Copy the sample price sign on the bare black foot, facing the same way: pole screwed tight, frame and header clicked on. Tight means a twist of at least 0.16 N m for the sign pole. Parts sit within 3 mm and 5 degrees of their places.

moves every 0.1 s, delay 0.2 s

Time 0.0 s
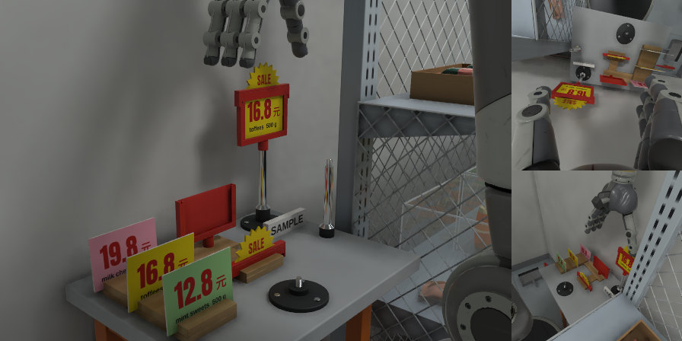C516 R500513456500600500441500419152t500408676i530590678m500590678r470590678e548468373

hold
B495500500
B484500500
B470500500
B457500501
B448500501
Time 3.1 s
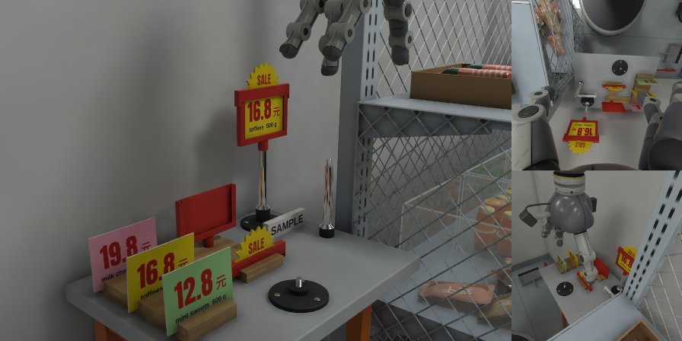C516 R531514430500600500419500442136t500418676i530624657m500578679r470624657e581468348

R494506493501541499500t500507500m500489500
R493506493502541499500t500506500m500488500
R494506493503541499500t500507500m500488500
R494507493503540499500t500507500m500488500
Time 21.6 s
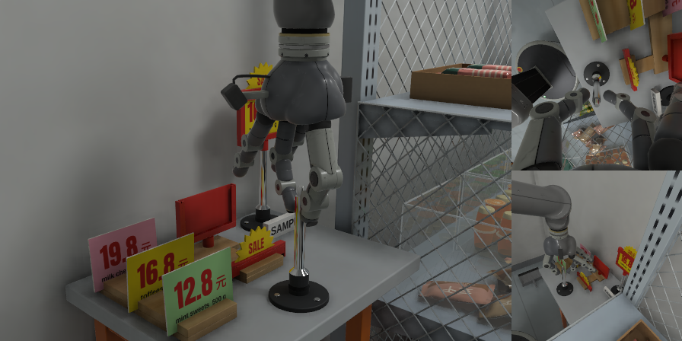C516 R509557412500600500444500583023t500476676i530625657m500522678r470624657e577468343

R500500501500453500500
R500500500500453500500
R500500500500453500500
R501500500500454500500
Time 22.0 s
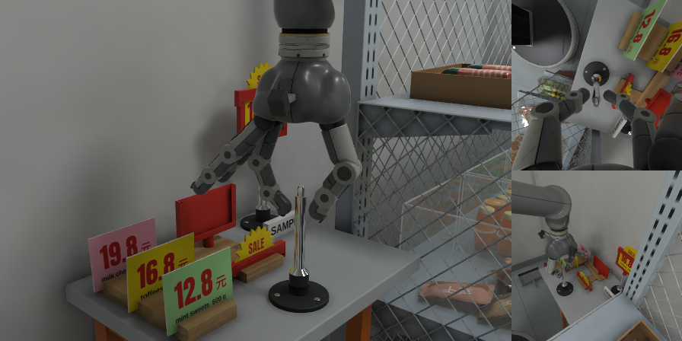C516 R509557412500600500403500524023t500476676i530625657m500522678r470624657e577468343

R500500500500454500500
R500500500500453500500
R500500500501453500500
R500500500501453500500
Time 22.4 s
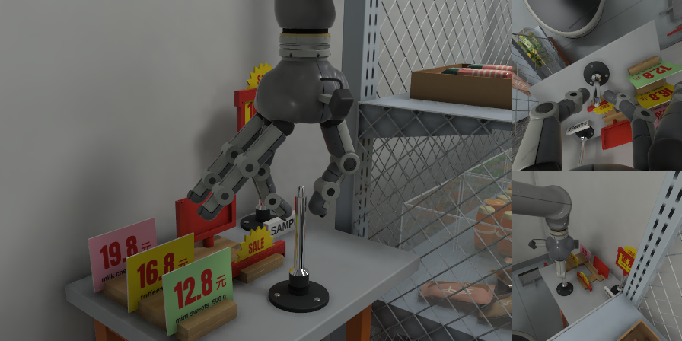C516 R509557412500600500416499445023t500476676i530625657m500522678r470624657e577468344

R500499500500453500500
R500500501500454499500
R500500500500454499500
R500500500500458500500
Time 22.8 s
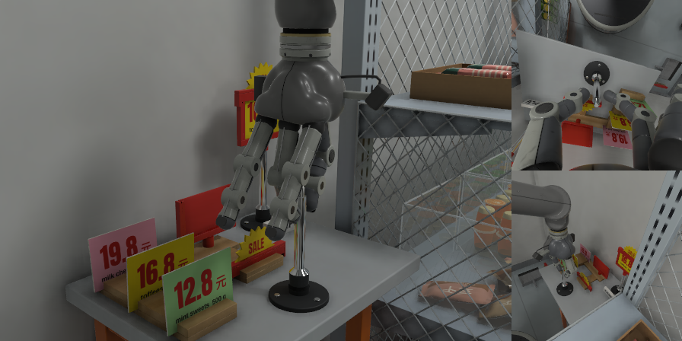C516 R509557412500600500466500406023t500476676i530625657m500522678r470624657e578468344

R500500500500475500500
hold
R499500500
hold
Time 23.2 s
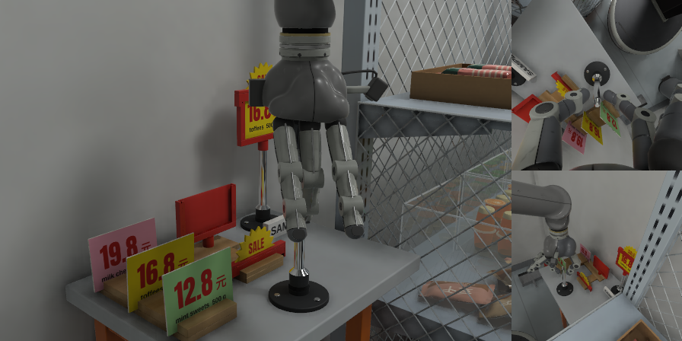C516 R509557412500600500515500401023t500476676i530625657m500522678r470624657e577468344

Rt500505500m500496501
hold
Rt500505500m500496500
Rt500505500m500494500
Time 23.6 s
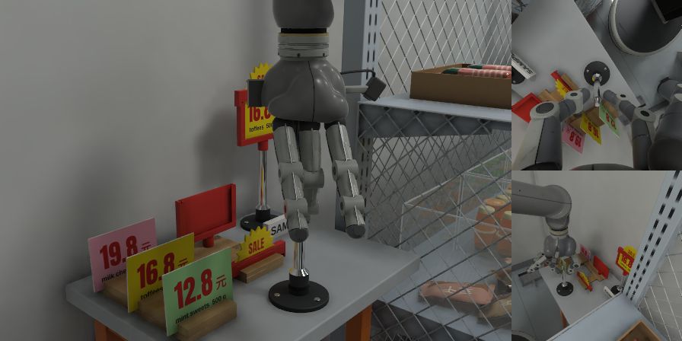C516 R509557412500600500514500401018t500479676i530625657m500520678r470624657e577468344

Rt500505500m500494500
Rt500505500m500494500
Rt500505498i500499501m500492497r500499500
Rt500512494i500495504m500480490r500495504
Rt500520490i500493506m500469483r500493506
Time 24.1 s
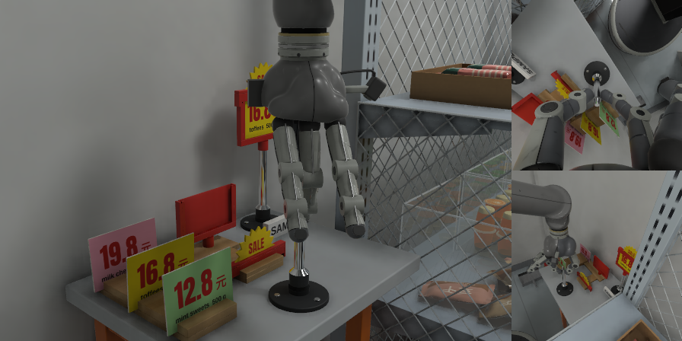C516 R509557412500600500514500401010t500483676i530625657m500516679r470623658e577468344

Rt500521490i500493506m500468482r500492506
R500499500500504500500t500521490i500492506m500467483r500492506
R500499500500522500500i500492506r500492506
R500499500500539500500i500492506r500492505
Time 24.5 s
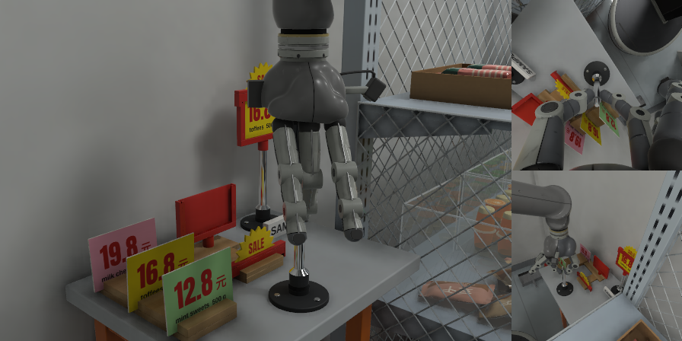C516 R509557412500600500507500400007t500484675i530615665m500514678r470614665e577468344

R500499500500546500500i500492505r500492505
R500499500500547500500i500492505r500492505
R500499500501548500500i500493504r500492505
R500500500501547500500i500493504m500468483r500492505
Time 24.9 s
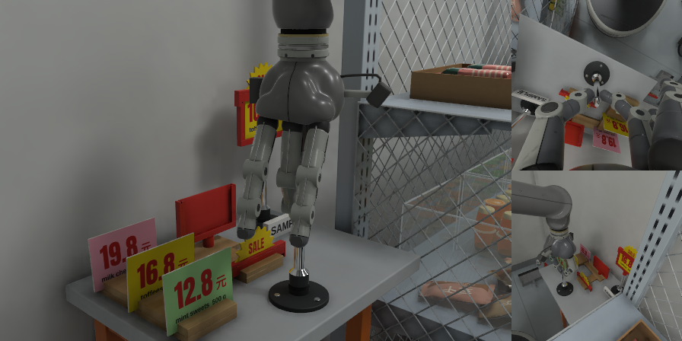C516 R509557412500600500448500415007t500484675i530607670m500514678r470606670e577468344

R500500500500547501500i500494503r500492504
R500499500500547500500
R500499500500547500500i500496502r500496502
R500500500500547500500i500496502r500497501
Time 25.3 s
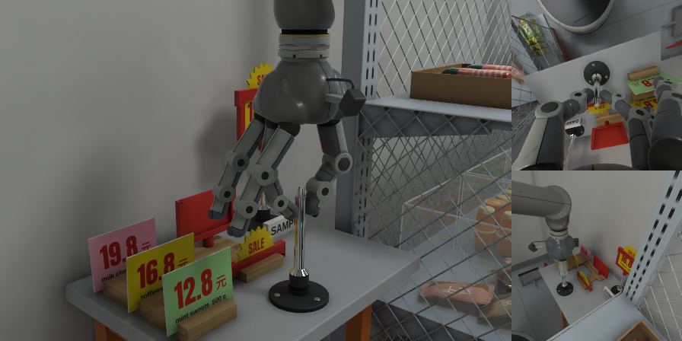C516 R509557412500600500402500480007t500484675i530599674m500514678r470597675e577468344

R500500500500547500500
R499500500500547500500
R499500500500547500500
R499500500500547500500
